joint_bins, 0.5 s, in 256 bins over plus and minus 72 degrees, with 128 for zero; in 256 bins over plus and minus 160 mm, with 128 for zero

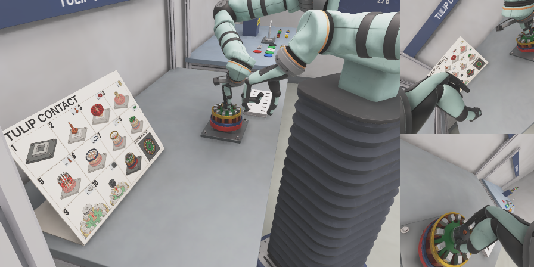R joints 53 60 -83 120 117 -137 -124, 298 -297 111, -1 1 -100, -31 -95 0, 23, tips 12 15 105, 13 63 106, 6 37 62. L joints 79 54 -76 115 81 -62 57, 442 54 273, 0 0 -100, -70 71 0, 25, tips 13 -13 104, 13 -66 106, 5 -36 62. Torso joints 398. Base. Camera 832 524 563, -39 -76 -51, -89 46 1

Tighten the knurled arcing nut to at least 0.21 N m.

105 135 141 147 75 127 64 72 128 128 128 128 128 128 128 128 128 128 128 128 127 128 128 127 80 128 128 128 128 128 128 128 128 128 129 128 128 128
